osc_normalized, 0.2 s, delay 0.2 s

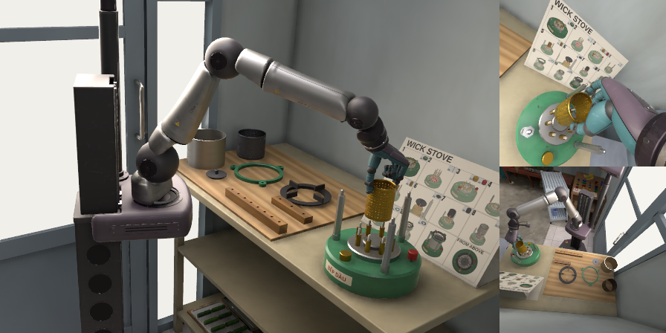R 612 -232 242, -1 0 -100, 97 22 0, 43, tips 15 8 124, 15 87 125, 7 45 63, -10 43 56, -22 42 51. Base. Camera -28 -1377 776, 23 90 -37, 97 -22 6

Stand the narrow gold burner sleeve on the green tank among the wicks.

[-0.001, -0.001, -0.004, 0.004, 0.002, -0.005, 0.42, 0.000, 0.000, 0.000, 0.000, 0.000, 0.000, 0.000, 0.000, 0.000, 0.000, 0.000, 0.000, 0.000, 0.000, 0.000, 0.000, 0.000, 0.000]
